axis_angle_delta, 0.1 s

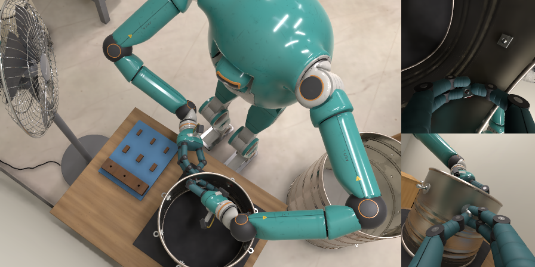R 421 140 128, 57 80 19, 65 -58 49, 0, tips 0 -3 144, 12 8 148, -12 2 145. L 441 162 130, -4 -83 -56, 45 -51 73, 5, tips 0 13 129, 12 -5 130, -12 -14 131. Base. Camera 644 344 1253, -27 -24 -93, -74 68 4

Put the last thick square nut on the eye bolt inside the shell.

right position: 0.0 0.1 0.0; rotation: -0.58 -0.78 0.23 0.2; thumb: 0.0 1.0 -0.5; index: 0.0 -1.4 -0.6; middle: 0.0 -0.6 -0.2
left position: 0.1 0.2 0.0; rotation: 0.77 -0.64 -0.06 0.1; gripper: 0.2; thumb: 0.0 -0.2 -0.1; index: 0.0 -0.1 0.0; middle: 0.0 0.4 -0.2
base: 0.0 0.0 0.0
